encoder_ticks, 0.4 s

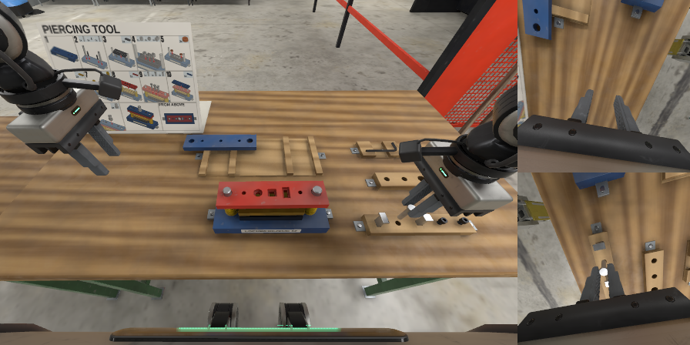R joints 120 83 -123 137 -90 85 -38, 290 -299 953, 0 0 -100, 100 1 0, 14. L joints 116 71 -109 122 -80 90 -40, 358 291 1012, 0 0 -100, -100 -1 0, 38. Torso joints 418. Base. Head 0 52. Camera 115 0 1284, 62 0 -79, 0 -100 0
3408,2991,645,3604,1020,3012,1617,14,3366,2856,807,3433,1138,3076,1590,38,418,0,0,2048,2049,2640

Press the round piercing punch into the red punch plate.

3406,2786,776,3610,1162,3011,1806,0,3365,2857,806,3433,1137,3074,1590,38,418,0,0,2048,2049,2639
